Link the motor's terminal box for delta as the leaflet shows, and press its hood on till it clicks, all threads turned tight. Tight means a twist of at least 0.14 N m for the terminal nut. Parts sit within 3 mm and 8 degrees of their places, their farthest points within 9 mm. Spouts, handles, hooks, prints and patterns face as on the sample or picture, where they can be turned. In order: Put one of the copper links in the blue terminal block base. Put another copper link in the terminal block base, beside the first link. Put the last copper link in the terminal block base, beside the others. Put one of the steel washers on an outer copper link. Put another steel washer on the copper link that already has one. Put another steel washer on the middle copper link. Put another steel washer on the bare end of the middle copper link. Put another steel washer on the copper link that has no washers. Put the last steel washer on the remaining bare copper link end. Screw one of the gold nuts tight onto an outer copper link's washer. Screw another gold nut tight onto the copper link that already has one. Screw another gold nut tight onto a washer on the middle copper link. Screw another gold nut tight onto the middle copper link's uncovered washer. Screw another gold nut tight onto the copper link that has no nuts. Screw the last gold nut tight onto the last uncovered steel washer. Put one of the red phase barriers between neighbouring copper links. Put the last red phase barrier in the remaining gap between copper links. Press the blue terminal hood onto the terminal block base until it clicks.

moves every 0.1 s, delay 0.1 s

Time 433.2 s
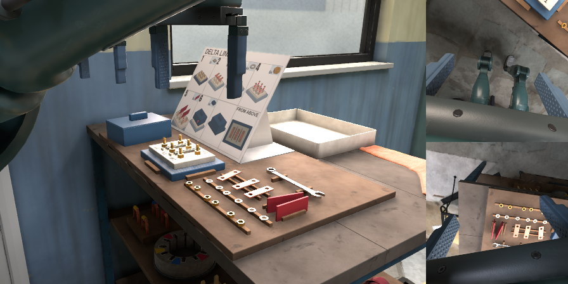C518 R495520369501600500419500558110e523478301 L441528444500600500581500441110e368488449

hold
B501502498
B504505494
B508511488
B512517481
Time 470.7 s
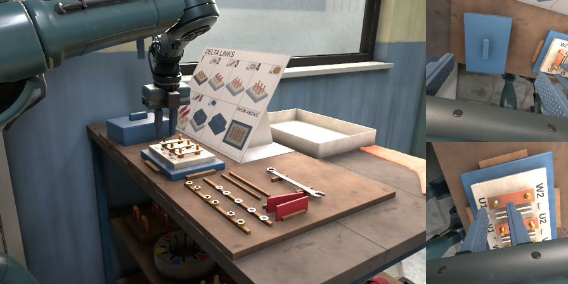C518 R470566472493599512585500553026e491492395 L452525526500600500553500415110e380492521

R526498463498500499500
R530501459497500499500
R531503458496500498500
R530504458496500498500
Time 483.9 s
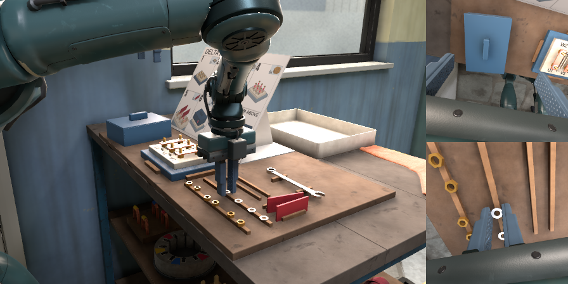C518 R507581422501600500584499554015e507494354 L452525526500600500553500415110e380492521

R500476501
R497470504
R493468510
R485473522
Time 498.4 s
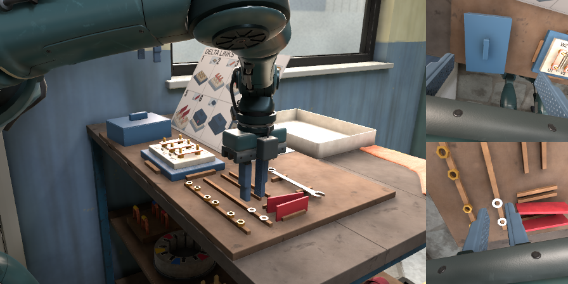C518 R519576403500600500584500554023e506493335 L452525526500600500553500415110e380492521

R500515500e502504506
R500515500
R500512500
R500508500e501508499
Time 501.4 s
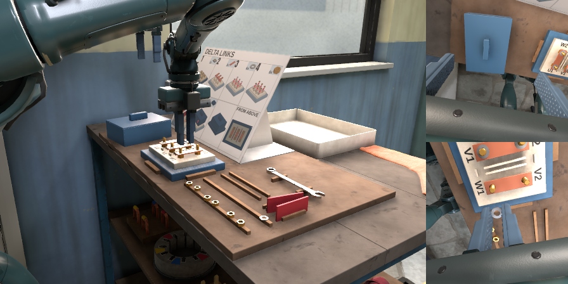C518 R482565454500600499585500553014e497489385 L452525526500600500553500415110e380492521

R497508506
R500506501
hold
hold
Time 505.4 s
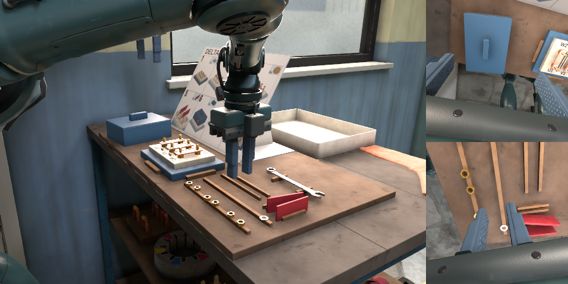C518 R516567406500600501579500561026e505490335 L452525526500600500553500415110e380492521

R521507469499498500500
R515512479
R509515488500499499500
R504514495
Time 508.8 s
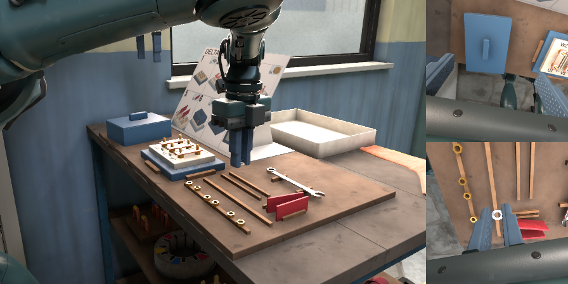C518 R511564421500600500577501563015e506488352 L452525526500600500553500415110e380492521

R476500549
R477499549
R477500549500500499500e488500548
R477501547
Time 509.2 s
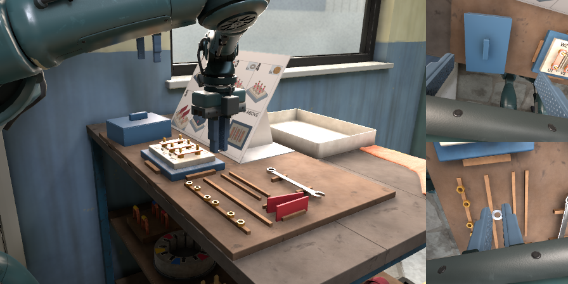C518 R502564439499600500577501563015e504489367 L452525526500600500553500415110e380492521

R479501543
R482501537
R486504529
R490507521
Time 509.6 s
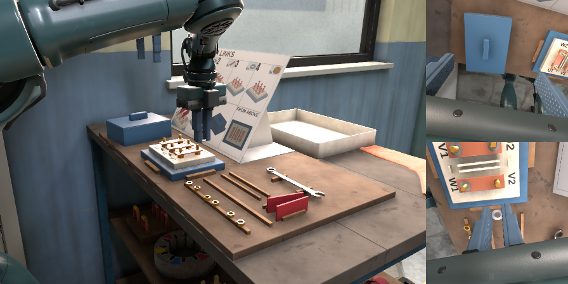C518 R493565457500600499578501563015e498491385 L452525526500600500553500415110e380492521

R495509511
R499508503
R501505500501500500500
hold
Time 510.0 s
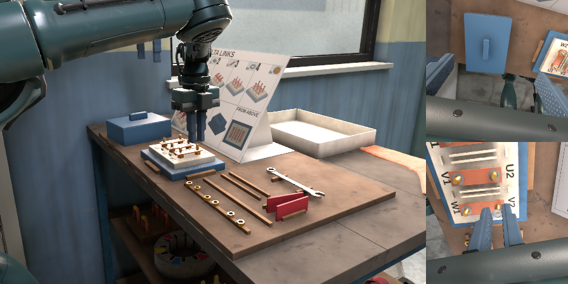C518 R490568463500600500578500563015e495494390 L452525526500600500553500415110e380492521

hold
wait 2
R500502500
R500503500
R500505500
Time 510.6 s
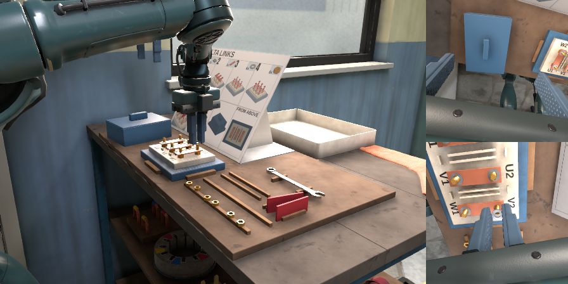C518 R490568463500600500578500563015e495494390 L452525526500600500553500415110e380492521

R500506500
R500507500
R500506500
R500505500
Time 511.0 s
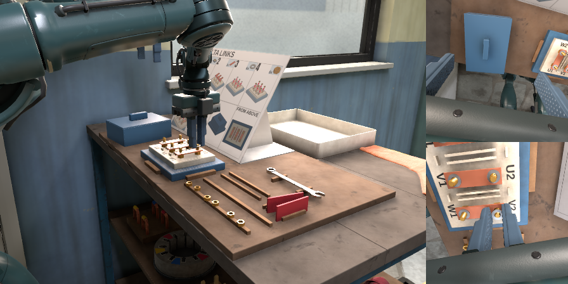C518 R490571463500600500578500563015e495496391 L452525526500600500553500415110e380492521

R500504500
R500503500
hold
hold
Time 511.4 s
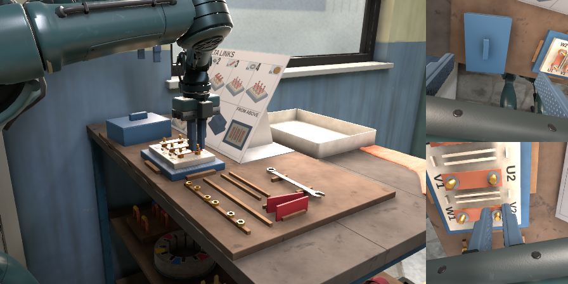C518 R490572463500600500578500563015e495496391 L452525526500600500553500415110e380492521

R500502500500500500510
R500502500500500500508
hold
hold
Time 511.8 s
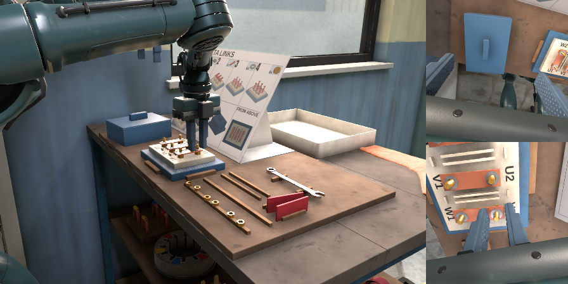C518 R490572463500600500578500563022e495496391 L452525526500600500553500415110e380492521

R499500499
R499495499
R499489498500498500500
R499482494500496500500
R498483485500493500500
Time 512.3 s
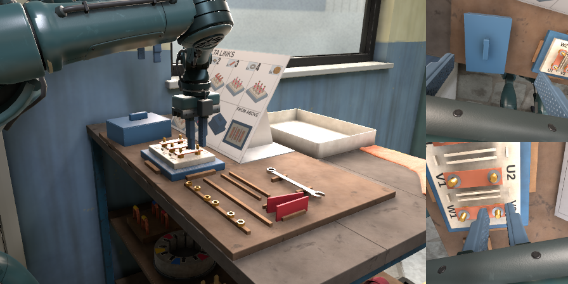C518 R490570463500600500577500564023e495495390 L452525526500600500553500415110e380492521

R497490470500490500500
R497497457500488500500e514486464
R496503450499486500500
R495508450499485500500
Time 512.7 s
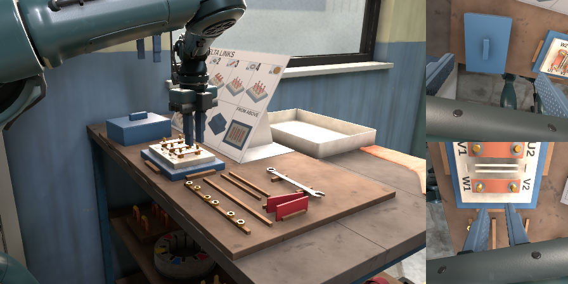C518 R489566449501600501566499575023e501488375 L452525526500600500553500415110e380492521

R495512457500487501500
R496515467500489501500
R498519481499491500500
R499520492499493500500
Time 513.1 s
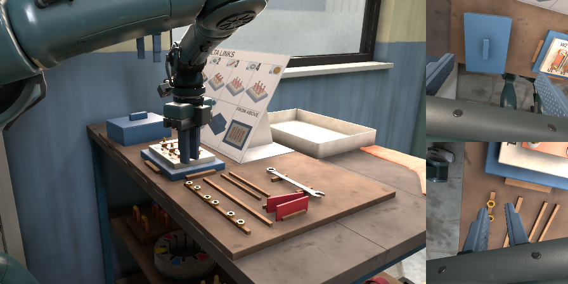C518 R487571432500600501551499586023e505490364 L452525526500600500553500415110e380492521

R500516498
R500509500500498500500
R500505500
hold
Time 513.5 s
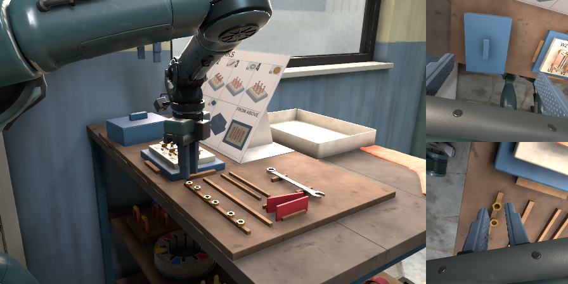C518 R487577431500600500546500589023e505493364 L452525526500600500553500415110e380492521

hold
hold
R500503500
R501506500
R501509499
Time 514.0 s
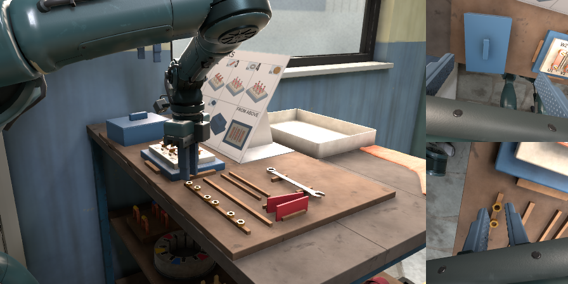C518 R487578431500600500546500589023e505494365 L452525526500600500553500415110e380492521

R500509499
R500508500
R500506501
R500503500
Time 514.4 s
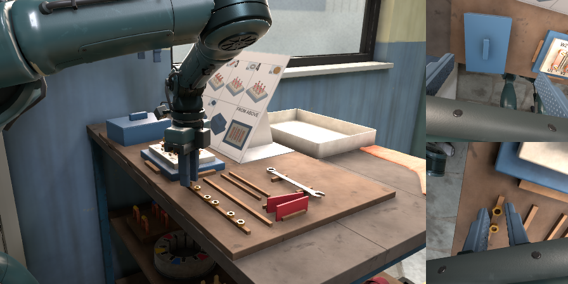C518 R487581431500600500546500589023e506495365 L452525526500600500553500415110e380492521

hold
hold
R500500500500500500486
hold
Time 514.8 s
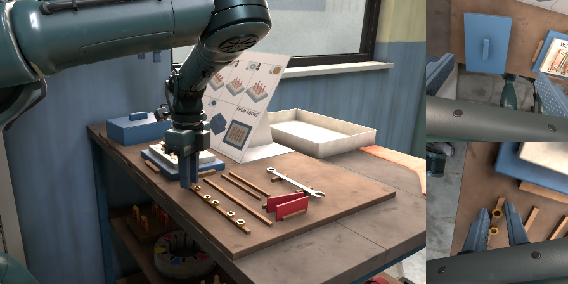C518 R487582431500600500546500589023e506496365 L452525526500600500553500415110e380492521

hold
hold
R500499500
R500495500
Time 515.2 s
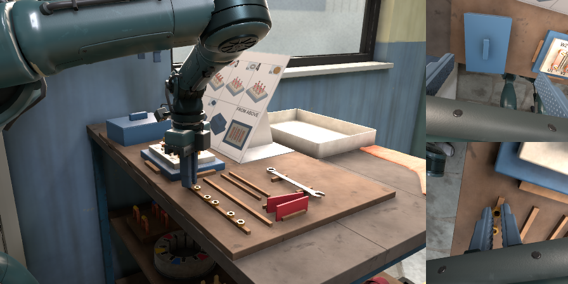C518 R487582431500600500546500589012e506495365 L452525526500600500553500415110e380492521

R500490500
R500484500500496500500
R500478501500491500500
R499472504500486500500
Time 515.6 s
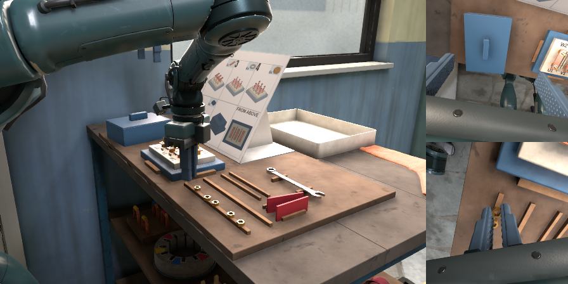C518 R487575431501600500540500591012e505492364 L452525526500600500553500415110e380492521

R497469509500483501500e496484503
R493475517499481500500
R489482526500481500500
R486491531500480500500
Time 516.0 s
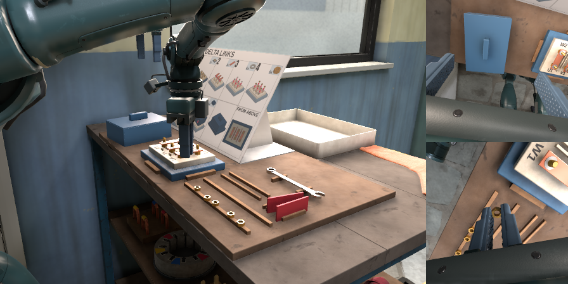C518 R485565438500600500515500599012e503488368 L452525526500600500553500415110e380492521

R486496533500480500500
R486499534500481500500
R486499534500481500500
R486500534501480500500
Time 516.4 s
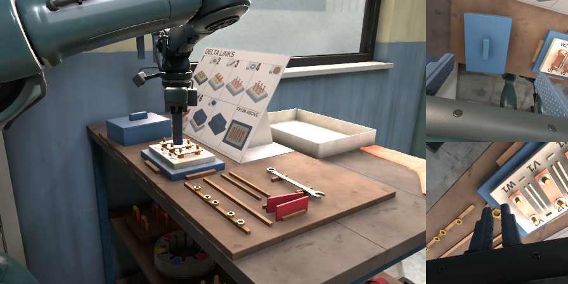C518 R478563452500600499486501599012e499490382 L452525526500600500553500415110e380492521

R486501533501481500500
R486500533501481500500
R486500533500481500500
R487501531500482500500
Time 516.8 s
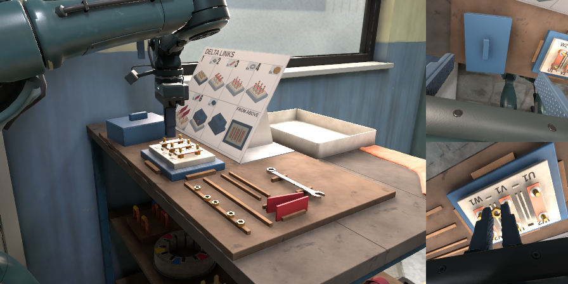C518 R472564466500600500459500591012e492494395 L452525526500600500553500415110e380492521

R488502527500484500500
R491504522501487499500
R494506516501490499500
R497508508500494500500
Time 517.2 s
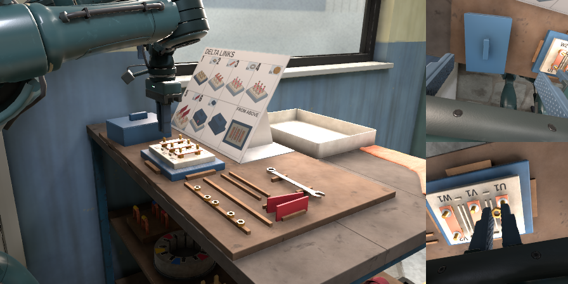C518 R468565475500600500442500581012e485498403 L452525526500600500553500415110e380492521

R500508503500497500500
hold
hold
R500500499
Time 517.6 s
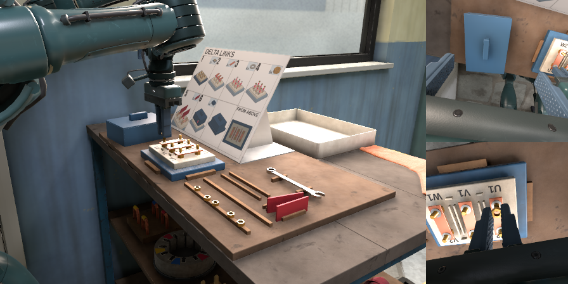C518 R468567476500600500439500579012e485499404 L452525526500600500553500415110e380492521

hold
hold
R500502500
R500503500
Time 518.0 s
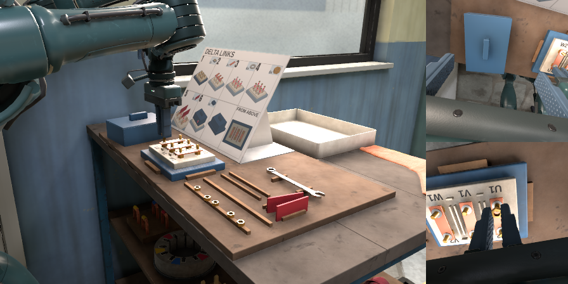C518 R468568476500600500439500580012e485499404 L452525526500600500553500415110e380492521

R500505500
R500506500
R500506500
R500506500
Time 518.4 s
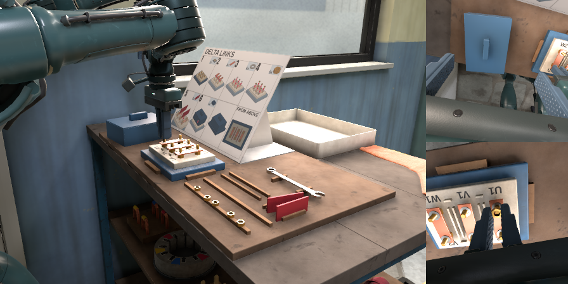C518 R468570476500600500440500580012e485500404 L452525526500600500553500415110e380492521

R500505500
R500500500
hold
hold
hold
